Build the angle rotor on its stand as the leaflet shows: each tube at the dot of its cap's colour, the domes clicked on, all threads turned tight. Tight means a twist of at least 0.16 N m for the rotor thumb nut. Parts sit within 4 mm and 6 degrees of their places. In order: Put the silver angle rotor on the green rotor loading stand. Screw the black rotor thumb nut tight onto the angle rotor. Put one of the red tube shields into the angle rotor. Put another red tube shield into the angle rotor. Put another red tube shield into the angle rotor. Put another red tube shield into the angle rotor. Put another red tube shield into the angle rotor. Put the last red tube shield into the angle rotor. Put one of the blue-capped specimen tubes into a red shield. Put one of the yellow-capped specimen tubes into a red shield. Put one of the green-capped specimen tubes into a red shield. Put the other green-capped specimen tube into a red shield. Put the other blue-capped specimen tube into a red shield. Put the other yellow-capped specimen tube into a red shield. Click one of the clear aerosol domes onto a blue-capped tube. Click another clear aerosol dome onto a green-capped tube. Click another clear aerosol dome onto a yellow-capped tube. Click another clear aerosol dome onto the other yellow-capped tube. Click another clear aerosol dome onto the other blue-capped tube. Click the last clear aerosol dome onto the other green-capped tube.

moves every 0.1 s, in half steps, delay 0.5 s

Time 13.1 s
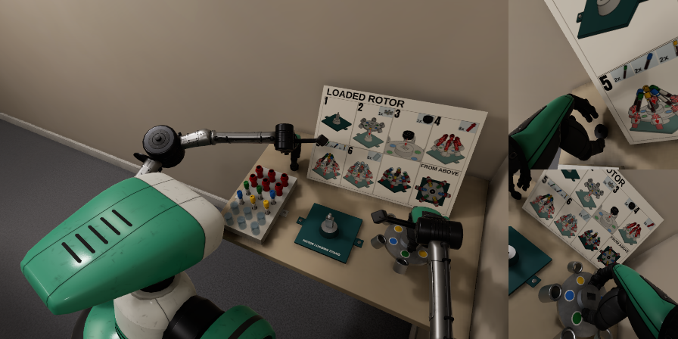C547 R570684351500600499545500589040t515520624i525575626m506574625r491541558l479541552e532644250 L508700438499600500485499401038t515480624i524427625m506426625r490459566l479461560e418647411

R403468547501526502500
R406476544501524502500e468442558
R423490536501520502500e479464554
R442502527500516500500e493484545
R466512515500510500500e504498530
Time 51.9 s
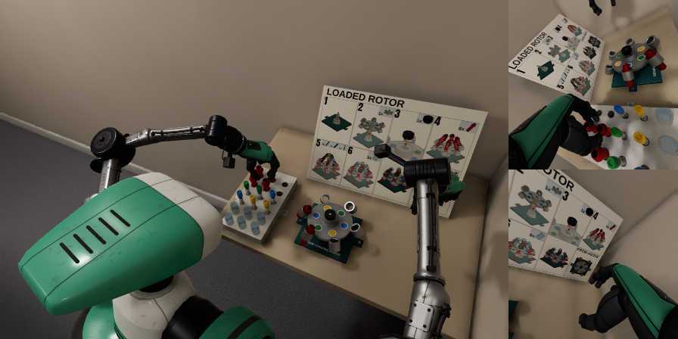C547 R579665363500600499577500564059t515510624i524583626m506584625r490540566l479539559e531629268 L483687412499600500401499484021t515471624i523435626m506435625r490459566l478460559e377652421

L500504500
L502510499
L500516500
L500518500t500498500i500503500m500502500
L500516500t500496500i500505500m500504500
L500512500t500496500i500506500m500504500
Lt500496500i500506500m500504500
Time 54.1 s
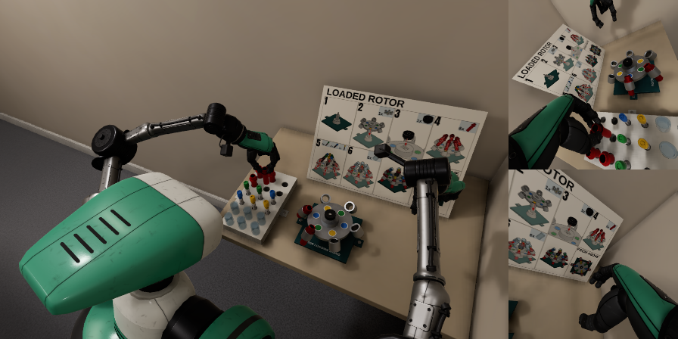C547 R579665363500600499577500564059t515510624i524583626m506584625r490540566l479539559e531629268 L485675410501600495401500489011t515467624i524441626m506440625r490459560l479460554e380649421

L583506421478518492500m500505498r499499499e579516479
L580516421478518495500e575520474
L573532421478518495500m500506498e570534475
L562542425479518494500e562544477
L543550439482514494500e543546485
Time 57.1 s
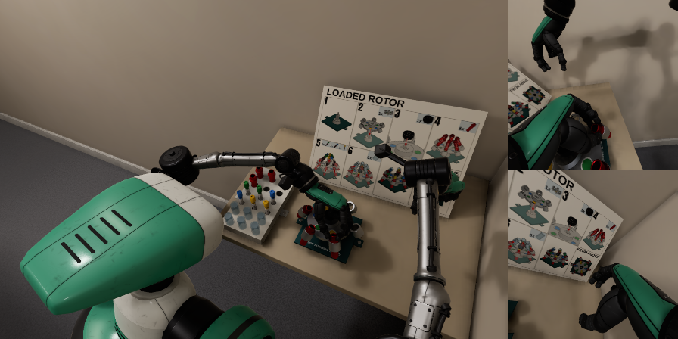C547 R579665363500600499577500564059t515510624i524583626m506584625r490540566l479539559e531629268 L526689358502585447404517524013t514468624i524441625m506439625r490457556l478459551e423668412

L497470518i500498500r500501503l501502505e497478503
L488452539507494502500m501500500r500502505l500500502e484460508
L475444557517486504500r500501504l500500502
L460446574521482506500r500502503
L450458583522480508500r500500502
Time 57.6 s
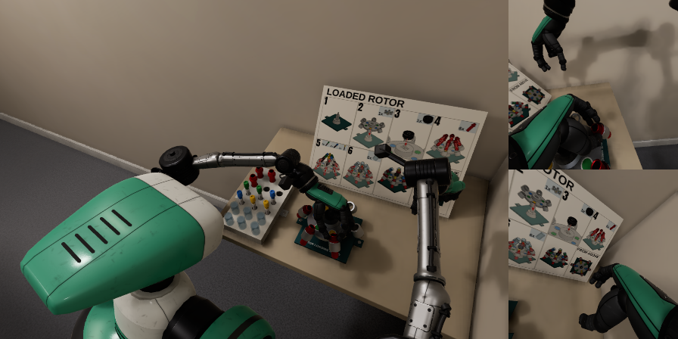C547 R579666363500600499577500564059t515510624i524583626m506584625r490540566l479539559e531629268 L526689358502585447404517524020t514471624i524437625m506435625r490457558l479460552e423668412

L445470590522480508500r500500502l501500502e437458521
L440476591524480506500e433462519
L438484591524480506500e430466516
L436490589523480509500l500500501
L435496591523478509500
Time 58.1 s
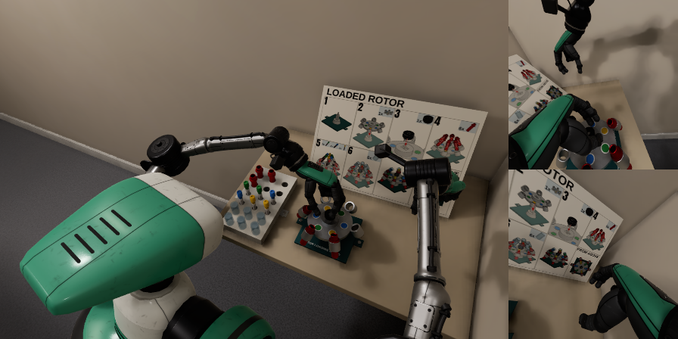C547 R579665363500600499577500564059t515510624i524583626m506584625r490540566l479539559e531629268 L521678372504590456402512516021t515471624i524435625m507435625r490460565l478461557e417658415

L436502589523480509500
L436512589524480506500e437488506
L438522588524480506500
L445532574522480508500
L458544556519484507500
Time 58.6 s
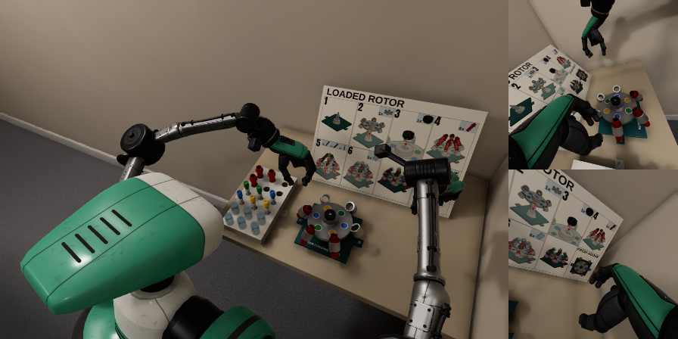C547 R579665363500600499577500564059t515510624i524583626m506584625r490540566l479539559e531629268 L506674395504597475400504500021t515471624i524435625m507435625r490460566l479461559e400650419

L476546533512488505500
L490544516508492504500
L497528505
hold
hold
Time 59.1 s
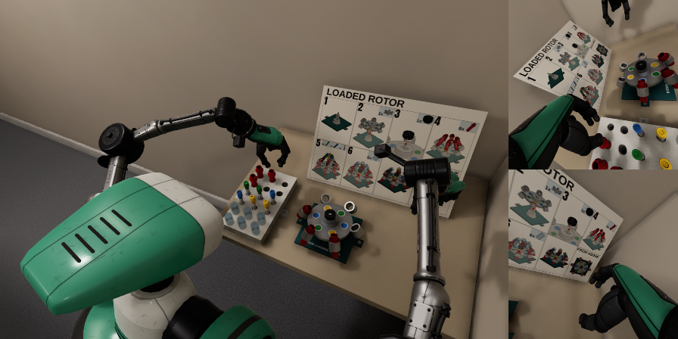C547 R579665363500600499577500564059t515510624i524583626m506584625r490540566l479539559e531629268 L491679417501600494402500482021t515471624i524435625m507435625r490460566l478461560e385648421

hold
hold
L500506497
L502514496
L500522497
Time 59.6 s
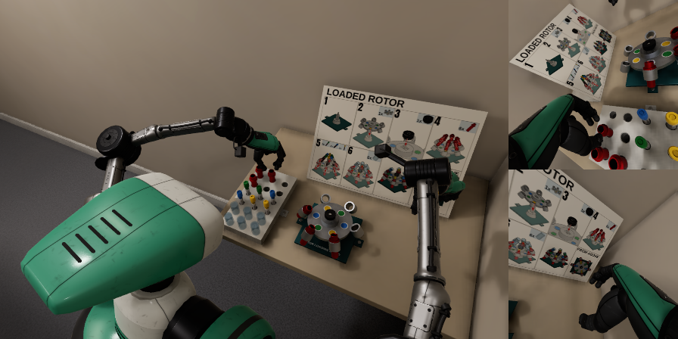C547 R579665363500600499577500564059t515510624i524583626m506584625r490540566l479539559e531629268 L488686421499600499402499478021t515471624i524435625m507435625r490460566l478461560e381651421

L499524498t500497500i500503500m500502500
L499520498t500495500i500505500m500505500
L500512500i500505500e497500500
Lt500496500i500506500m500505500e499494498
Lt500501500i500506500m500499500
Lt501497499i499502499m500501499
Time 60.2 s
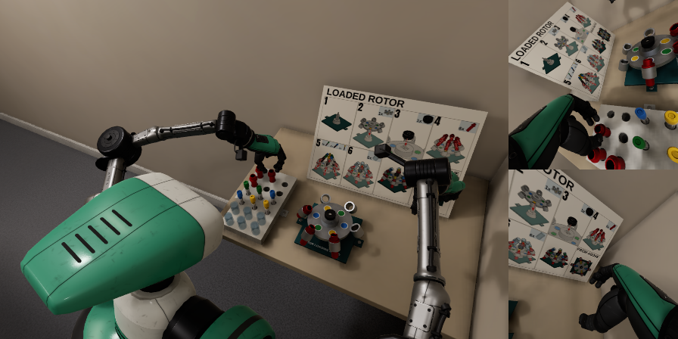C547 R579666363500600499577500564059t515510624i524583626m506584625r490540566l479539559e531629268 L488690420499600500402499478021t515471624i524435625m507435625r490460566l478461560e381652422

L500500500t501491497i499502498m499503498r500500498l501500499
L500488500t502486496i499504498m499505499r500500497l501500497
L500474500t501489497m500504499r500500497
L499456498r500500497l501500497
L499442496500500497500i498505498m500505498r500500497
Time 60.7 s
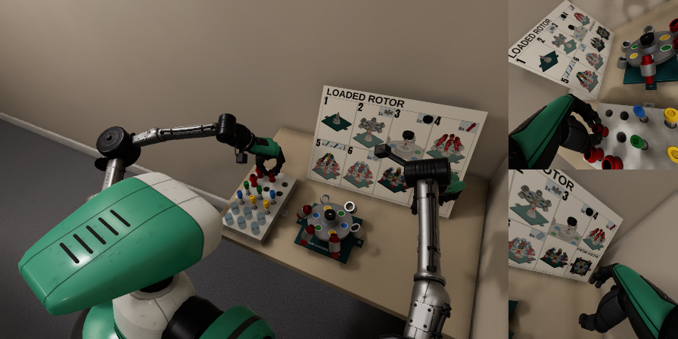C547 R579665363500600499577500564059t515510624i524583626m506584625r490540566l479539559e531629268 L488692420499600500402499478013t515469625i525442626m507440625r490460566l478461560e381652422

L504426489498498494500r500500497l501499498
L515416480492494491500r500500497l500500498
L528416461488490486500e519468492
Re503506500 L541428443487488485500r500499497l500500498e528466490
L552444428487488485500e537466488
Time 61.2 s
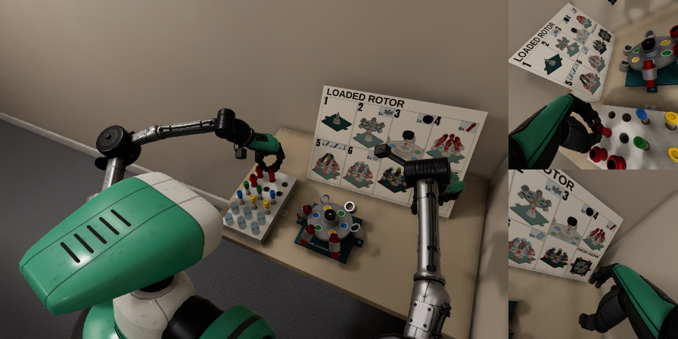C547 R579666363500600499577500564059t515510624i524583626m506584625r490540566l479539559e531629268 L488686420499600499402499478010t515466624i524441625m506439625r490460562l479461556e381651421

L560464422487488485500
L563472419487488482500t500491497r500499499l500499499
L563484416487488482500
L563494416486488483500e553486485
L567504418487488485500r499499499l500499499e556486482
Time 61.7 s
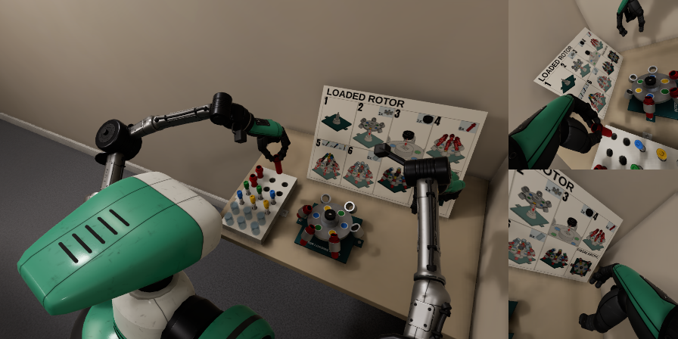C547 R579665363500600499577500564059t515510624i524583626m506584625r490540566l479539559e531629268 L495667411510599492405507471010t515466624i523441625m506440625r490460558l479461553e385644419

L568514420487488485500e559490480
L568520422487488482500e560494479
L563538429487488482500t500489497m500506497r500499499l500499500
L558542439489490483500i499506498
L544546453490492488500
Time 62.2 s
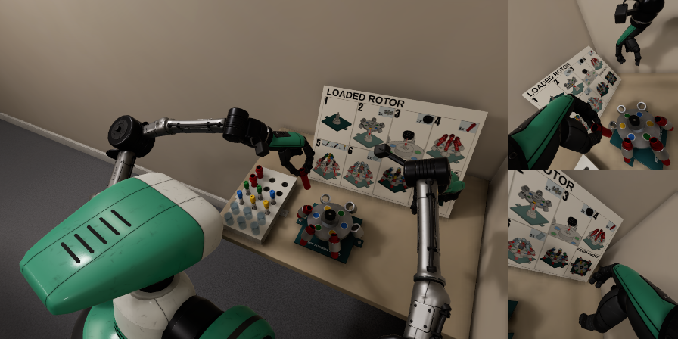C547 R579666363500600499577500564059t515510624i524583626m506584625r490540566l479539559e532630268 L512663390524596483410516460010t515466624i523441625m506440625r490458557l478459552e397639416

L534540469492494491500
L523534484495494494500
L515526490496496495500
L508512494
Le503498497
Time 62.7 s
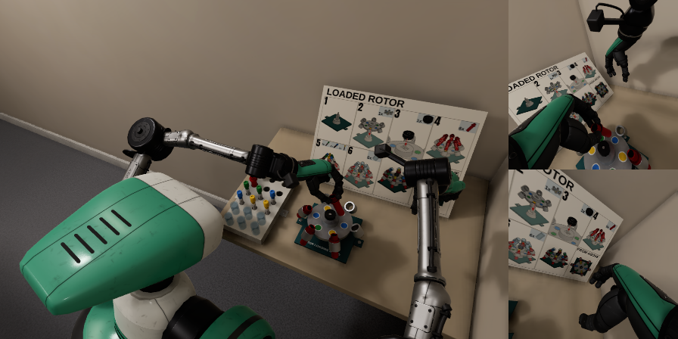C547 R579666363500600499577500564059t515510624i524583626m506584625r490540566l479539559e532630268 L528670372539589477417523450010t514466624i524442625m506440625r490457556l478458551e412639412

hold
hold
L498500501
hold
hold
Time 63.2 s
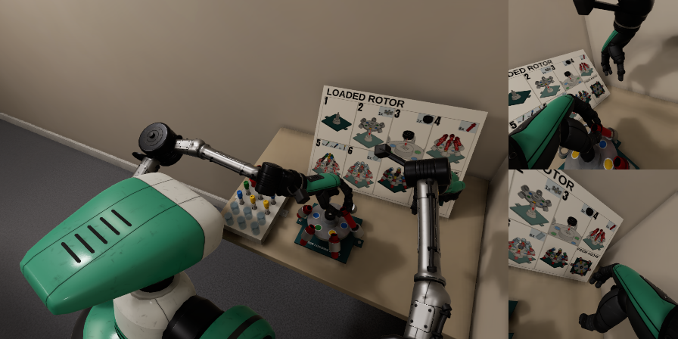C547 R579666363500600499577500564059t515510624i524583626m506584625r490540566l479539559e532630268 L533677369543587475419525446010t514466624i524442625m506440625r490457556l478458551e418644410

hold
L502502499502500499500
L504508499503498497500
L507516496
L511522494
L515530490
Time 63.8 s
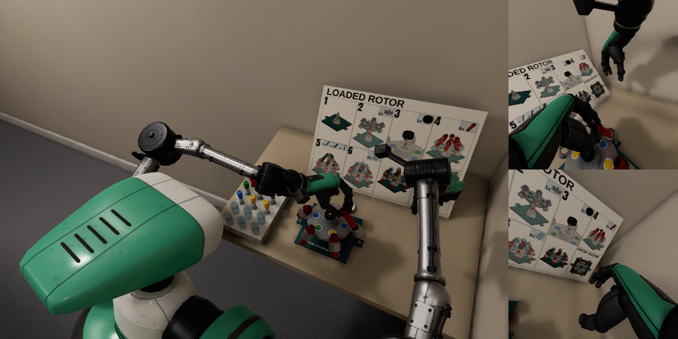C547 R579666363500600499577500564059t515510624i524583626m506584625r490540566l479539559e532629268 L533677369543587475419525446010t514466624i524442625m506440625r490457556l478458551e418643410

L518536490e519510492
L519538489e522510489
L518536490t500491497i499504499m500505498e521512491
L514526491t500497499i500501499m500502499e518516493
L509518495t500501500i500499500m500499500
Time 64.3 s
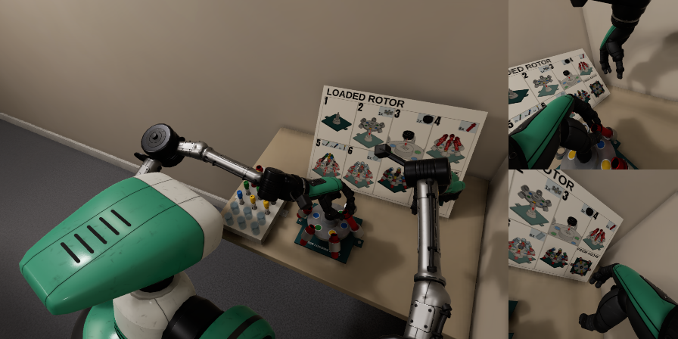C547 R579666363500600499577500564059t515510624i524583626m506584625r490540566l479539559e532629268 L535680368544587477420526446010t514466624i524442625m506440625r490457556l478458551e420644410

L503506497t500501500i500499500
Lt500501500i500498500m500498500
Lt500502500i500497500m500497500
Lt500503500i500497500m500496500
Lt500502500m500496501
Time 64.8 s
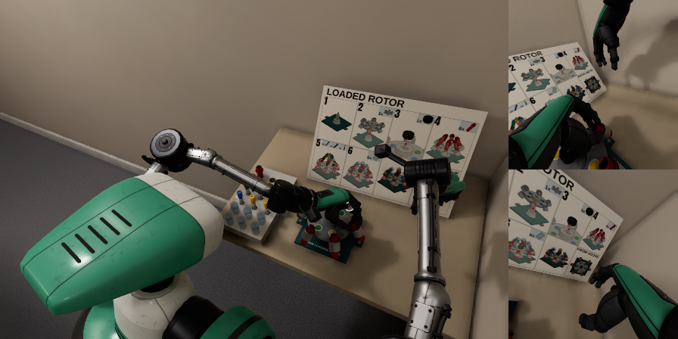C547 R579665363500600499577500564059t515510624i524583626m506584625r490540566l479539559e532630268 L539689366544587476420526446012t514467624i524441625m506440625r490457556l478458551e424648408

L496490501501500502500m500496501
L487474506i500499500m500498501r500501501l500501501
L470456520504504505500t501501500i500499500m500501500r500501502l501502504
L450448534506508508500i500499500r500502506
L434450549510512512500m500501500r500501504l501501505e431464526
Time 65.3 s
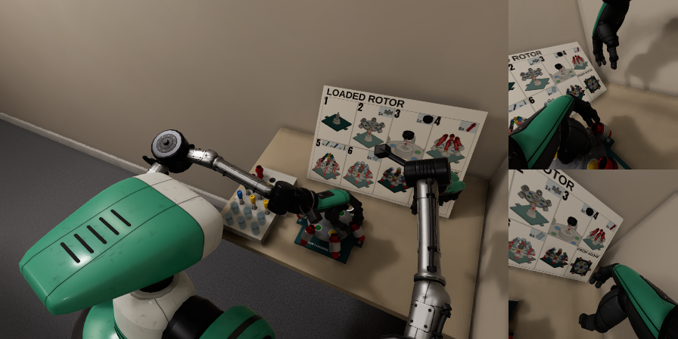C547 R579666363500600499577500564059t515510624i524583626m506584625r490540566l479539559e532629268 L539689366544587477420526446018t514470624i524437625m506437624r490457556l478458551e425648408

L422458560512514514500i500499500e421470530
Re498498501 L416468565511514517500r500502503l500501504e416480528
L414476566511514517500r500502503e415492526
L416484568511514517500r500501503e417498522
L414486569513514515500l501500501e417504519
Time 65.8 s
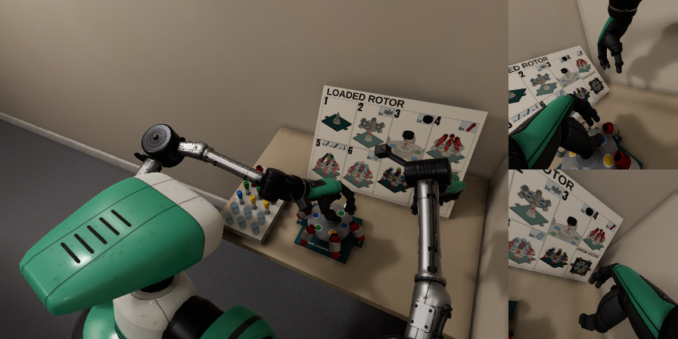C547 R579666363500600499577500564059t515510624i524583626m506584625r490540566l479539559e532629268 L532681370540589478417525449021t515471624i524436625m506436625r490459560l478460555e419645410

L414490569513514515500r500499501e419508515
L414494569513514515500r500499501e424512511
L414504569513514518500r500499501e427518509
L414506569513514518500e429518505
L415514570511514517500e432522502
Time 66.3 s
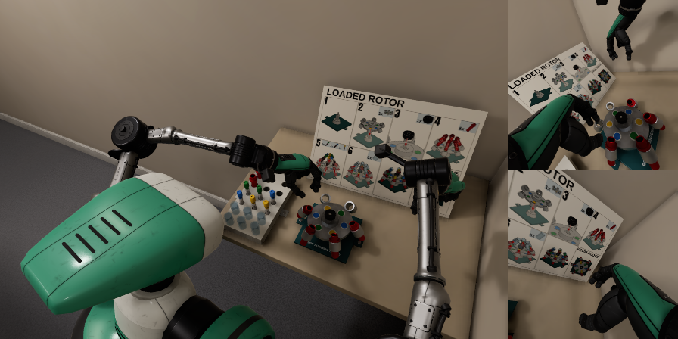C547 R579666363500600499577500564059t515510624i524583626m506584625r490540566l479539559e531629268 L511675387526595483409518462021t515471624i524435625m506436625r490461564l478461559e399640417

L417518569511514517500e435522500
L425532560511514517500e445526499
L440540547512512514500e459522498
L463548531508508509500e473520499
L483542517505504506500
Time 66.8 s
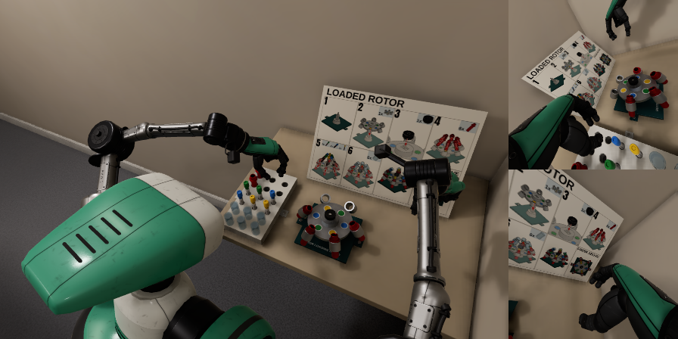C547 R579666363500600499577501564059t515510624i524583626m506584625r490540566l479539559e532630268 L489675404511599492404509474021t515471624i524435625m506436625r490460566l479461560e379644419

L495530507
hold
hold
hold
hold
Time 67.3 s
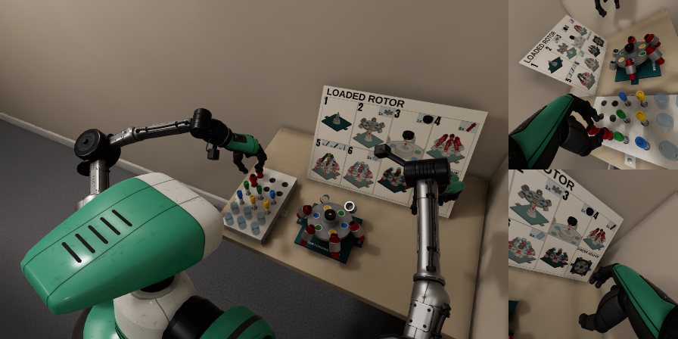C547 R579666363500600499577500564059t515510624i524583626m506584625r490540566l479539559e531630268 L474684417501600499401500484021t515471624i524435625m506436625r490460566l479461560e366650419

L499500498
hold
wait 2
L502506499500502500500
L503512497
L502518499
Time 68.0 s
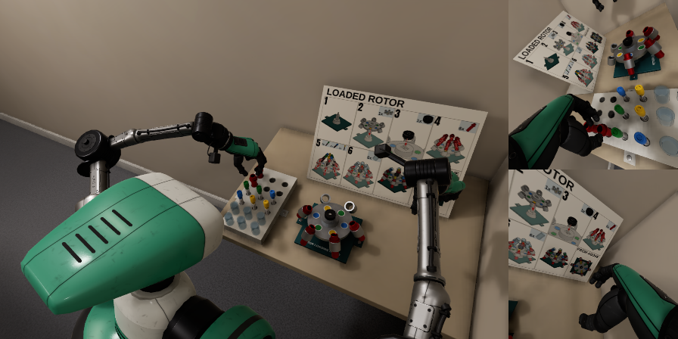C547 R579666363500600499577500564059t515510624i524583626m506584625r490540566l479539559e531629268 L473687417500600500401499484021t515471624i524435625m506436625r490460566l479461560e366651419

L499518498t500497500i500502500m500502500
L500516500t500495500i500504500m500504500
L500510500i500504500
Lt500496500i500504500m500504500
Lt500501500i500505500m500504500
Lt500499500i499500500m500499500
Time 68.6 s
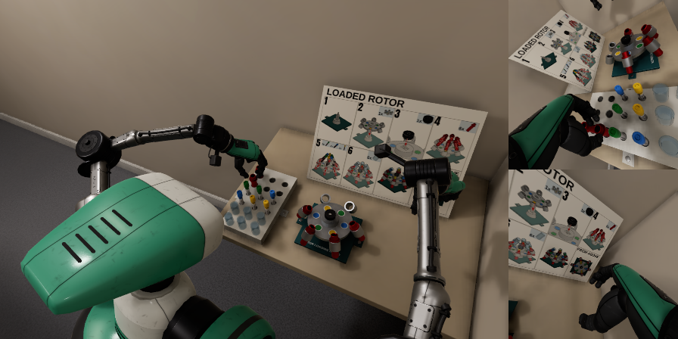C547 R579666363500600499577500564059t515510624i524583626m506584625r490540566l479539559e531629268 L474690417499600500401499485021t515471624i524435625m506436625r490460566l479461560e366652419

Lt501493498i499501499m500500499l500500499
L499490498t501487497i499502499m500502499r500500497l500500497
L499474498t501487496i499506498m500505498l501500497
L500454500m500506498r500500497
L505444496500502500500i499508498m500507498r500500497l501499497
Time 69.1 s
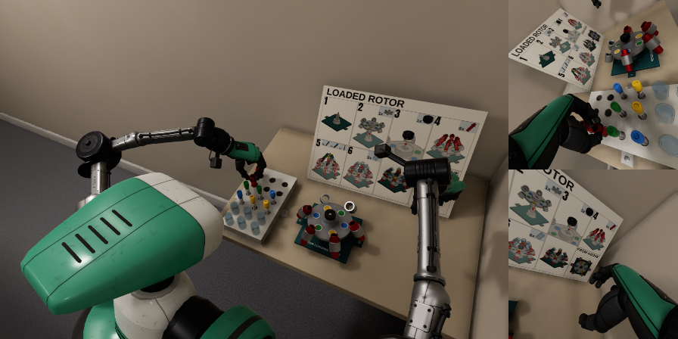C547 R579665363500600499577500564059t515510624i524583626m506584625r490540566l479539559e531629268 L474692417500600500401500485013t515469625i524441626m506441625r490460566l479461560e366653419

L522438479505510496500
L545440460514520491500i499507498r500500497l500500498e538468499
L568452444518528487500t501488496i499506498r500500497l500500498e552468501
L580466433518532485500e564476502
L586478428517532483500e571484501
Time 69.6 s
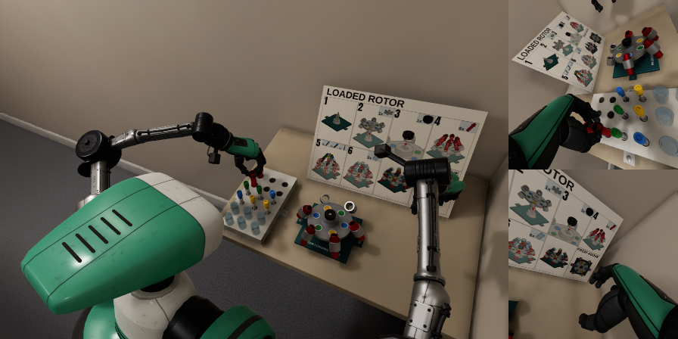C547 R579666363500600499577500564059t515510624i524583626m506584625r490540566l479539559e531629268 L474686417500600500401499485011t515465624i524439625m506439625r490460562l479461557e366651419

L589484429518532485500m499506497r500499498l500499498e576484497
L589488429518532485500e580486493
L589490429518532485500e580492490
L590494430517532483500r499498499l500499499e579494486
L590500433517532483500e580500483
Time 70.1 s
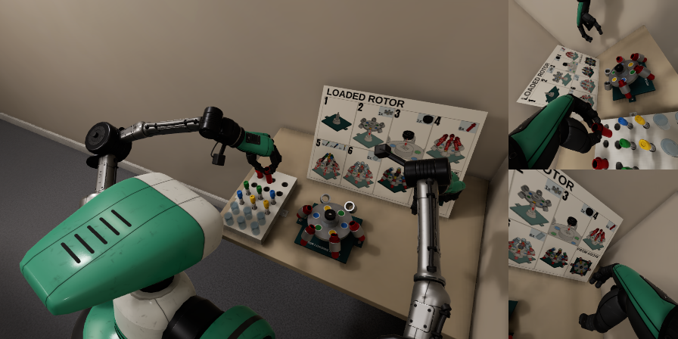C547 R579665363500600499577500564059t515510624i524583626m506584625r490540566l479539559e531629268 L488674406509599511401509506010t515465624i524440625m506440625r490460558l479460553e377645419

L591506437517530483500e580504480
L586510441517530483500e577510477
L573514453514526486500
L555516470511520488500
L537520488506512492500
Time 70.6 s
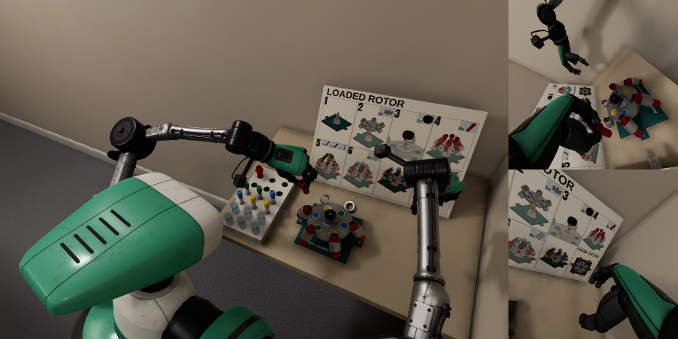C547 R579666363500600499577500564059t515510624i524583626m506584625r490540566l479539559e531629268 L512672388526594521408518535010t515465624i524441625m506440625r490458556l478459551e397642417

L523522499505506496500
L511514501
L503504500502502499500
hold
Lt500489497r500499500
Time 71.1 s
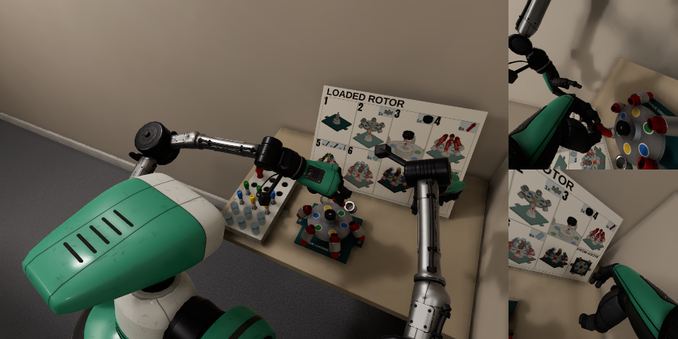C547 R579665363500600499577500564059t515510624i524583626m506584625r490540566l479539559e532630268 L531674377541588525420521557010t515465624i524441625m506440625r490458556l478458551e414644412

hold
hold
L500500503499502496500
L501502504498502491500
L504512507498502491500
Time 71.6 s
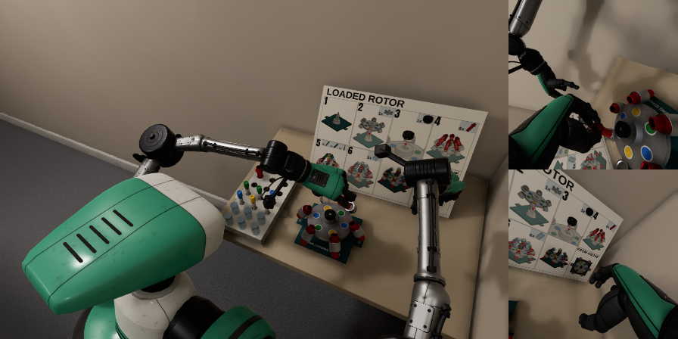C547 R579665363500600499577500564059t515510624i524583626m506584625r490540566l479539559e532630268 L533677377543587525422521559010t515465624i524441625m506440625r490458556l478458551e417646412

L509522508
L516532510
L522538511
L521540513e515516496
L517538512t500492497i499504498m500505498
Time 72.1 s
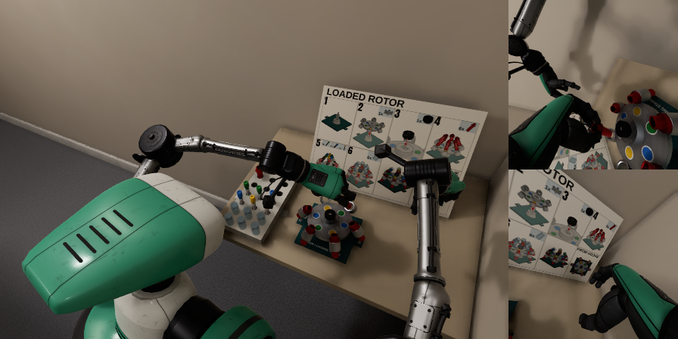C547 R579666363500600499577500564059t515510624i524583626m506584625r490540566l479539559e532630268 L533677377546585524423525559010t515465624i524441625m506440625r490457556l478458551e416647413

L514526507500500500500t500497499i500501499m500502499
L508518504t500501500i500499500m500499500
L504508502t500501500i500499500m500498500
Lt500501500i500498500m500498500
Lt500502500i500497500m500497500
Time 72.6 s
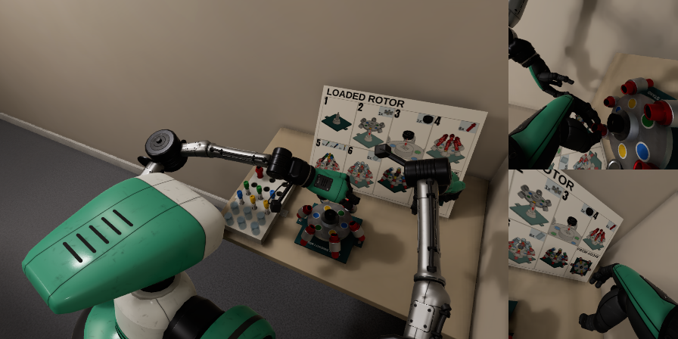C547 R579666363500600499577500564059t515510624i524583626m506584625r490540566l479539559e531630268 L538686380547585524424525560010t515466624i524441625m506440625r490457556l478458551e418652413

Lt500503500i500496500m500496500
Li500498500
L494490499r500501501l500501501
L483474496498498501500r500500503
L464464507495490504500r500501504l500501504
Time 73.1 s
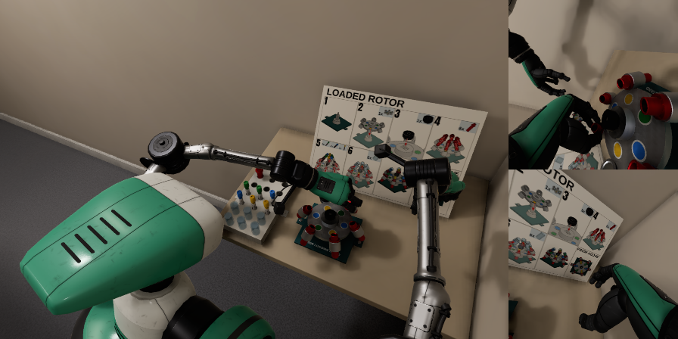C547 R579666363500600499577500564059t515510624i524583626m506584625r490540566l479539559e531629268 L539689381547585524424525560014t515468624i524438625m506438625r490457556l478458551e420654413

L442468530489480509500r500501503
L426478551485472513500i499499500r500503504l501501506e434476524
L419486562482468515500m501500500r500502504e430478522
L417490563482468515500r500502503l501501504e426484520
L419492565483468517500r500500502e426490517
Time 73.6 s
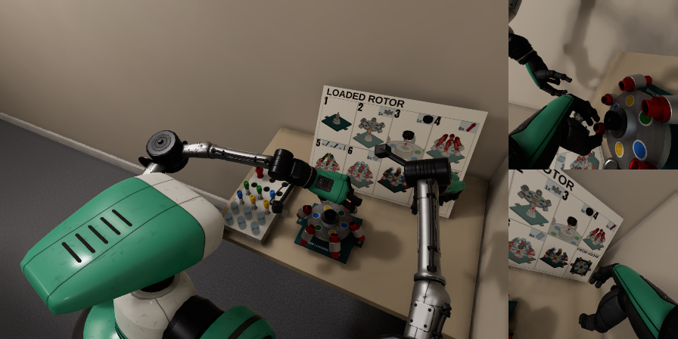C547 R579666363500600499577500564059t515510624i524583626m506584625r490540566l479539559e531629268 L537687381546586523423525559020t514470624i524436625m506435625r490457558l478459552e419653413

L418494568483468517500r500500502e431494514
L419496568481466518500e432494509
L419498568480466517500r500499501e433496507
L419498568482468515500
L418502571483468517500
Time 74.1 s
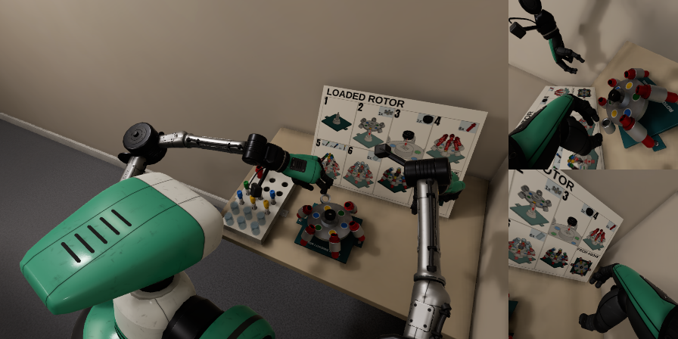C547 R579666363500600499577500564059t515510624i524583626m506584625r490540566l479539559e531629268 L518683394531593521409523534021t514470624i523435625m506435625r490461564l479461559e403648418

L421500571483468517500
L424506565483470517500e446504498
L429510559483472514500e452502496
L447514546488478510500
L467522530494486508500
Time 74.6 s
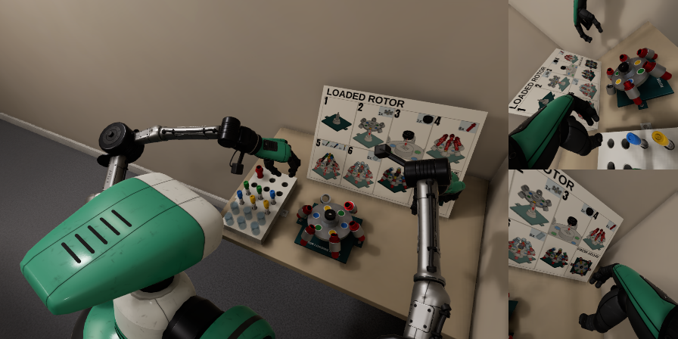C547 R579666363500600499577500564059t515510624i524583626m506584625r490540566l479539559e532629268 L497682410513598511401513504021t514470624i523435625m507435625r490460566l479461560e385648421

L487524513497492505500
L495514504
hold
hold
hold
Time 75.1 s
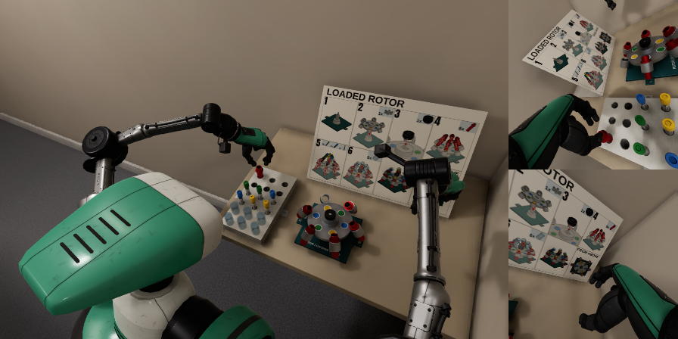C547 R579665363500600499577500564059t515510624i524583626m506584625r490540566l479539559e531629268 L480685424501600500402501480021t514470624i523435625m507435625r490460566l479461560e372649420

hold
L500504500
L501510502503502500500
L501518502
L500518500t501498500i500501500m500502500
L499516498t501495500i500504500m500504500
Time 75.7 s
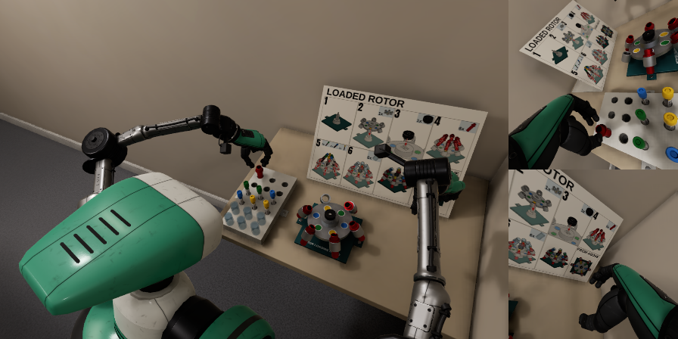C547 R579665363500600499577500564059t515510624i524583626m506584625r490540566l479539559e531629268 L478687425499600499403499477021t514470624i523435625m507435625r490460566l479461560e371650420

L499510498
Lt500496500i500504500m500504500
Lt500501500i500504500m500504500
L500500500t500498499i501500500m499500500
L500498500t501492497i500501499m500501499r500500499l500500499
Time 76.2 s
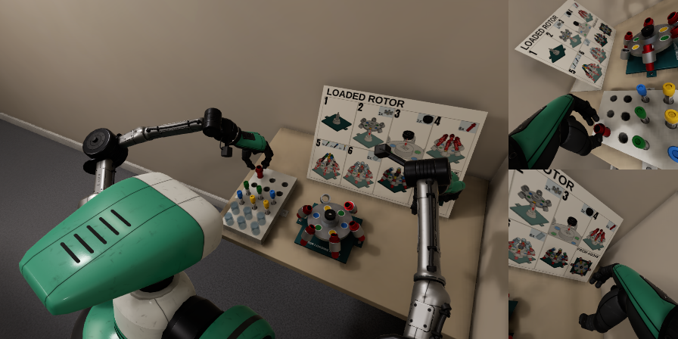C547 R579666363500600499577500564059t515510624i524583626m506584625r490540566l479539559e531629268 L479690426499600500402499478020t515470624i523435625m507435625r490460566l479461560e371651420

L500488500t501486496i499503498m500503498r500500497l500500497
L500474500i499505498m500505498l501500497
L500456500r500500497
L502444496t501491497r500500497l501499497
L518438477507500499500e523468494
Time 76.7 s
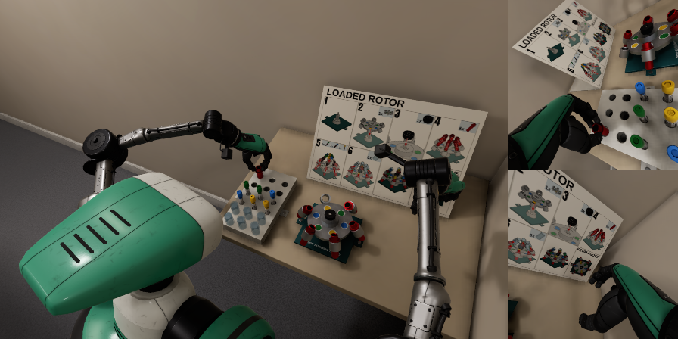C547 R579666363500600499577500564059t515510624i524583626m506584625r490540566l479539559e531629268 L478692426499600500402499478013t515468625i524440625m506440625r490460566l479461560e371652420

L538440455516498500500r500500497l500500498e540454492
L557452434521498501500r500499497l500500498e562450490
L568464422523498499500e572452487
L574476417524498498500e583452481
L576482419524498498500r499499498l500499499e589452473
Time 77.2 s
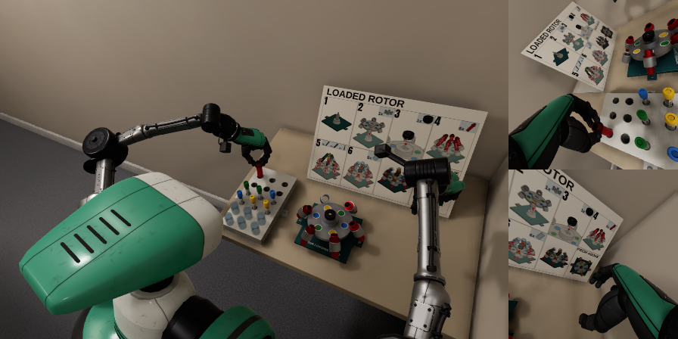C547 R579666363500600499577500564059t515510624i524583626m506584625r490540566l479539559e531629268 L479684426499600500402499478011t516464624i524438625m506439625r490460562l479461556e372650420

L576486419526498500500e593454464
L576490416524498501500e595460458
L577494418523500499500t500491497i499506498r500499499l500499499e599462447
L578496419524500498500
L577502423524498498500
